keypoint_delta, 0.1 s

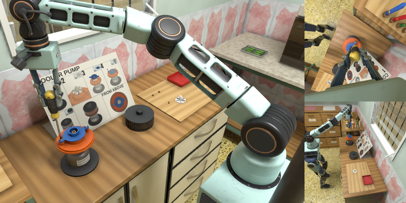R -302 454 627, -1 100 1, -100 -1 -1, 31. Base. Camera 1637, 2 59 81, 100 -3 0

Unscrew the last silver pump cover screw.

R498503502486500517514500479 B500500500
